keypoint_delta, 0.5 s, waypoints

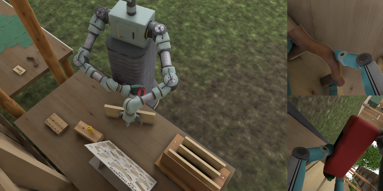R -6 1313 792, 90 43 -12, 42 -90 -10, 78, tips 0 -9 144, 59 40 149, -45 39 151. L -79 1299 566, -12 99 -4, -13 -5 -99, 83, tips 0 4 144, 60 -34 147, -63 -42 147. Base. Camera 2141, 2 86 52, 100 -2 0

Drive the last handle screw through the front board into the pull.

R495497497506487497493513500t500533473i478476503m517471499 L499501503505501515498498487t500471477i470516502m528525504 B500500500
